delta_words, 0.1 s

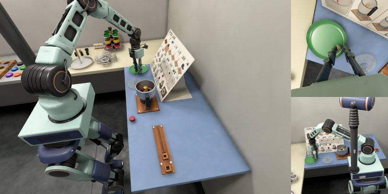R -87 600 908, 0 100 0, 72 0 -69, 30. Base. Camera 1435, -4 70 71, 100 5 0

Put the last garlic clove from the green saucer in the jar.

R right 1 up 3 close 9 B500500500
